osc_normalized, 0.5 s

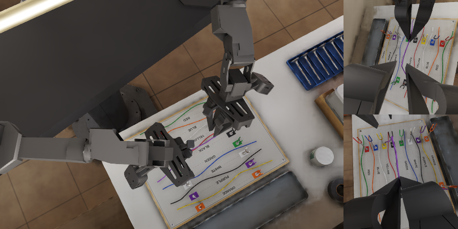R 483 63 911, 18 48 -86, 98 -14 12, 1. L 488 142 962, 28 -41 -87, -91 16 -37, 18. Camera 578 -54 1692, -24 18 -95, 63 78 -1

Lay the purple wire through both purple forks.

[-0.001, -0.016, 0.019, -0.109, 0.006, 0.002, 1.00, -0.031, 0.005, -0.022, 0.051, -0.098, 0.035, 0.47]
